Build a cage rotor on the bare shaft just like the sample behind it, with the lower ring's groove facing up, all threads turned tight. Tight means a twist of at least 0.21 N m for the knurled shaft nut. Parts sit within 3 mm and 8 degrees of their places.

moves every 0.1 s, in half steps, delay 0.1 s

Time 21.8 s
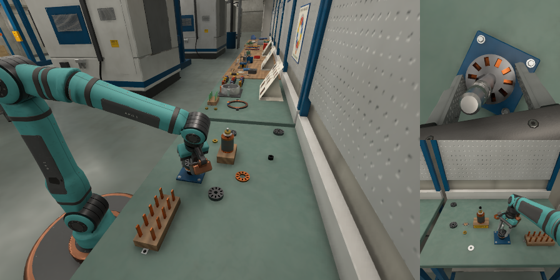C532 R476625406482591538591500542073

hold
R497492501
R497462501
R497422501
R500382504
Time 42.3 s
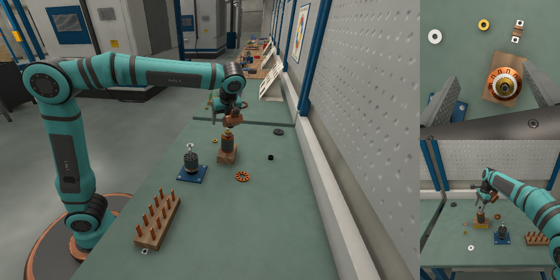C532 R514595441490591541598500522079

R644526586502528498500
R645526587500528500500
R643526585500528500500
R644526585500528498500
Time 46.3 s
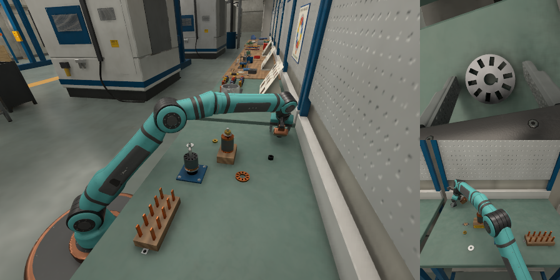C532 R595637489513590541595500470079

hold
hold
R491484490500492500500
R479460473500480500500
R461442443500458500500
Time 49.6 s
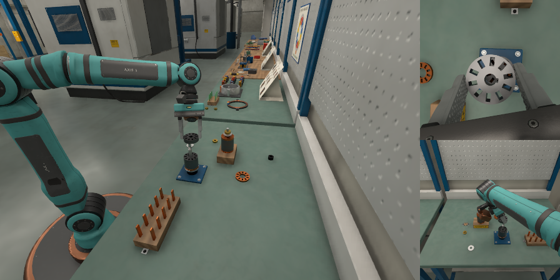C532 R478595405502591458400500496058

hold
hold
hold
R496510500
R498522500
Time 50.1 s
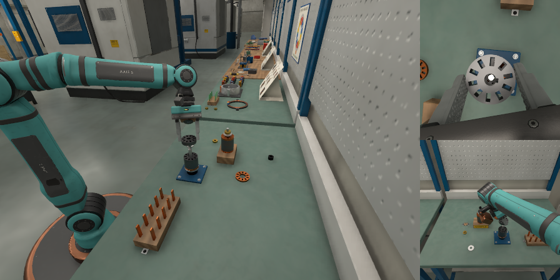C532 R476596404503591458400500492058

R498536500
R498540498
R498544498
R498548500
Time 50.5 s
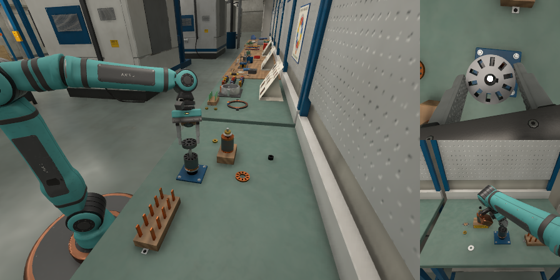C532 R476601404503591458400500492058

R498550500
R498550500
R496542500
R496530500
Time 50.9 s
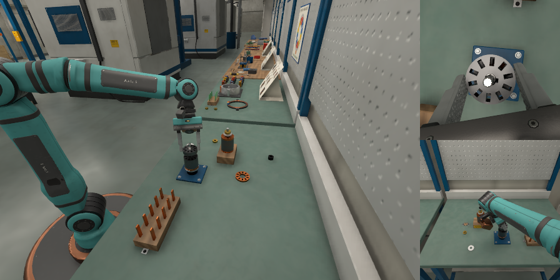C532 R476609404503591458400500492058

R496516500
hold
hold
hold
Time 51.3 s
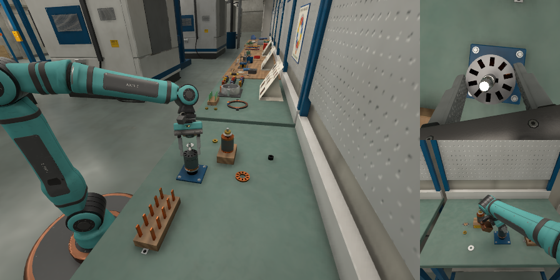C532 R476613404504591458400500492058

hold
R496498500500500500516
hold
hold
hold
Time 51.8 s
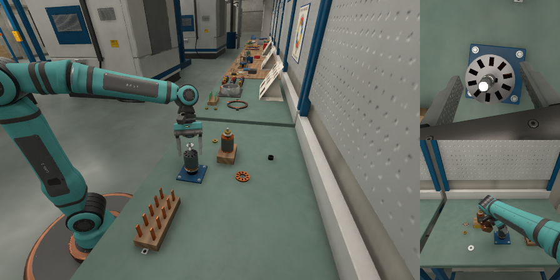C532 R476613404504591458400500492074

R497486484
R497466458504504500500
R490450421512510501500
R479446390524518502500
R466458374534524500500
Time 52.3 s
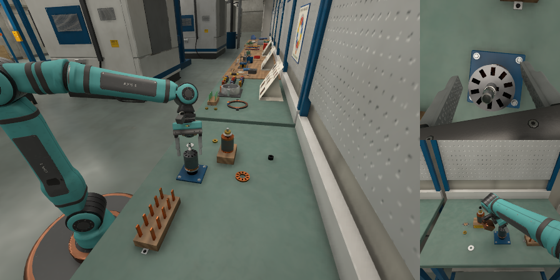C532 R476610400503591459400500494074

R457476372540530498500
R455494378544532496500
R452518384546534494500
R456538393544532493500
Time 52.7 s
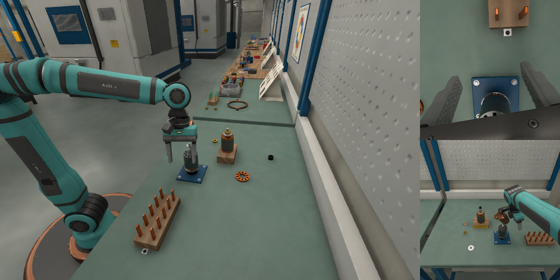C532 R471605380498598479400500508074

R464556420532524494500
R478562451519516495500
R489550478
hold
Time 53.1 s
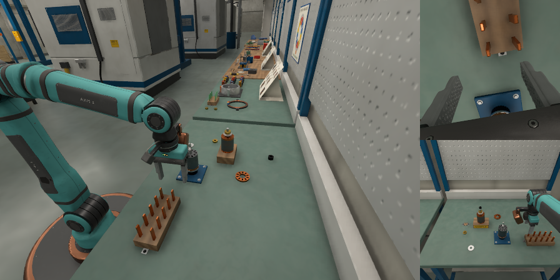C532 R465613366500600499403500522074

R498510499500500500500
hold
hold
hold
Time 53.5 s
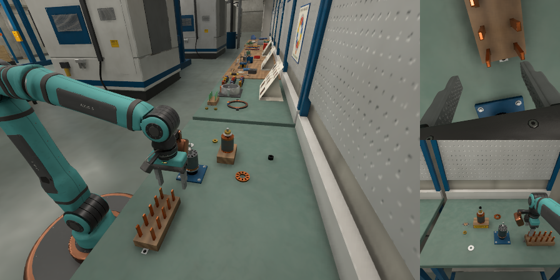C532 R465617365500600500403500523074

hold
hold
R499498502
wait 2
R498500500500500500460
R498500500500500500460
R498498500500500500460
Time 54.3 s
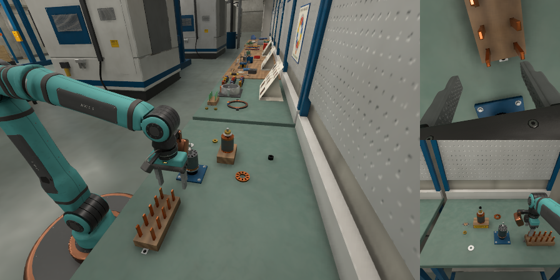C532 R465617365500600500403500523068

R498498500500500500465
hold
hold
R498502500
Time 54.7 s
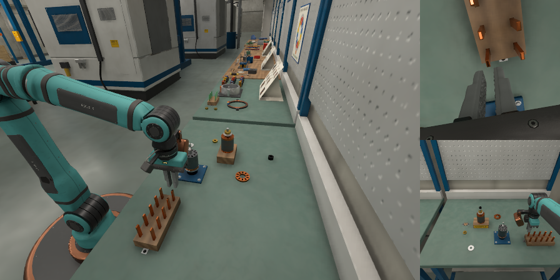C532 R465617365500600500403500523012

R498510500
R498518500
R496524501
R496520501
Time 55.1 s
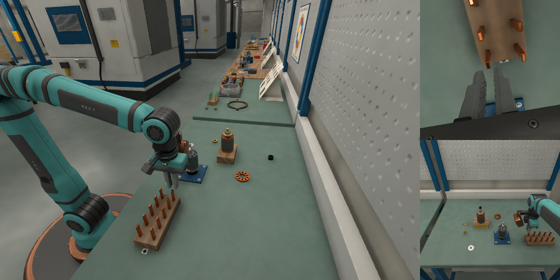C532 R465619365500600500403500523012

R496512501
R498504500
hold
hold
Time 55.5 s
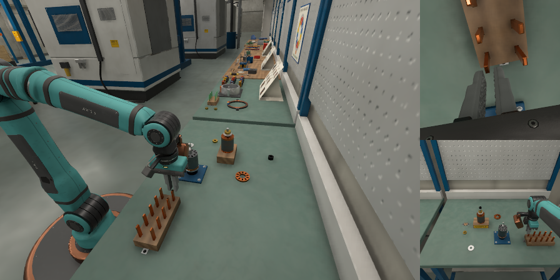C532 R464621365500600500403500523012

hold
R498498500500500500488
hold
hold
hold
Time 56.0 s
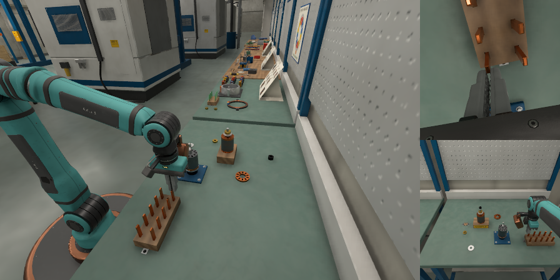C532 R464621365500600500403500523004

R500478500
R500442500
R499408515
R501386539
R503392573
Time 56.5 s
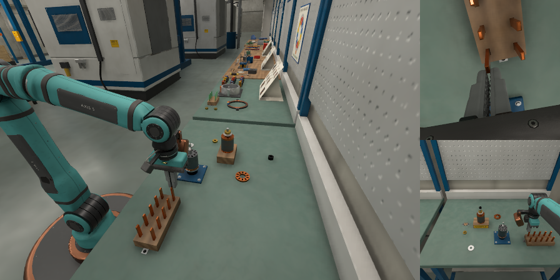C532 R465615366500600500403500523004

R508410609
R508430636
R510442652
R511446658
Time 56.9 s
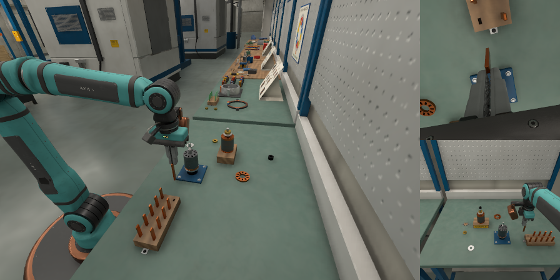C532 R466600379500600499403500523004

R511446658
R522450645
R544456623
R558474587
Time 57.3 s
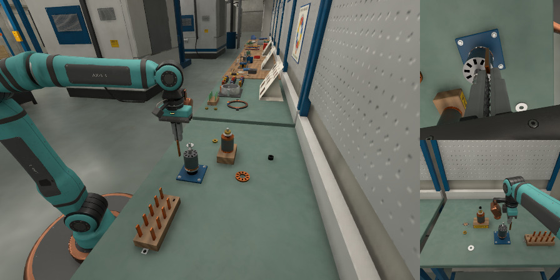C532 R468591403500600499403500523004

R561500547
R545516516
R525518502
R510508498
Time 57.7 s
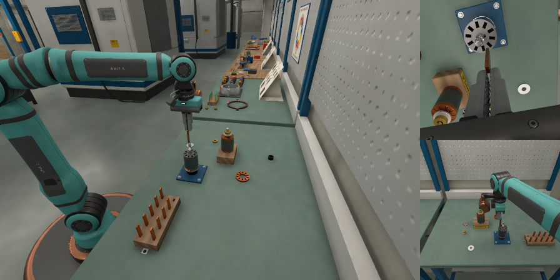C532 R477590414499600500403499523004

hold
hold
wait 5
R496510499
R496520499
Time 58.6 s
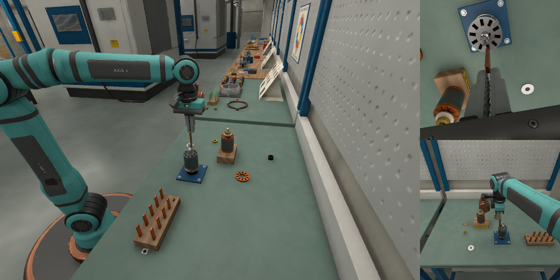C532 R478591414500600500403500523004

R496528499
R498528499
R498532499
R498538499
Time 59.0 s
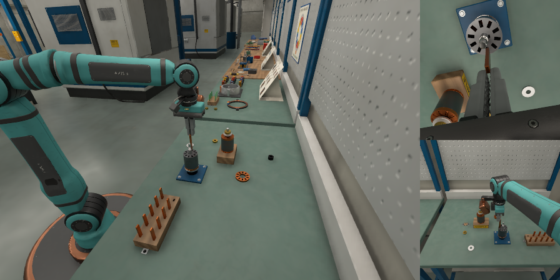C532 R478595413500600500403500523004

R498548499
R498556499
R498558500
R498556500
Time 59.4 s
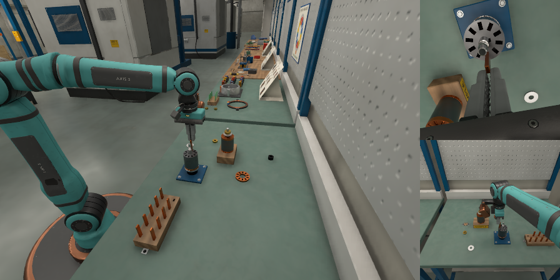C532 R478602413500600500403500523004

R498546500
R498534499
R498520499
hold
